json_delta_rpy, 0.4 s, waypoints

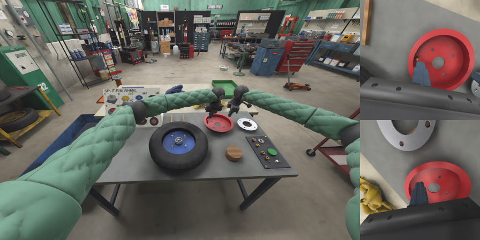R 868 -423 872, 17 3 -98, -95 28 -16, 0. L 854 -269 873, 18 2 -98, 6 -100 -1, 0. Base. Camera 151 -11 1426, 77 -3 -63, -5 -100 0

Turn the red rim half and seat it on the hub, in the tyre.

{"right": {"position": {"x": -44.0, "y": 9.3, "z": -0.2}, "rotation": {"roll": -10.1, "pitch": 3.6, "yaw": 22.9}, "grip": 0.01}, "left": {"position": {"x": 45.3, "y": -9.2, "z": -0.2}, "rotation": {"roll": -1.6, "pitch": -0.5, "yaw": -28.5}}}
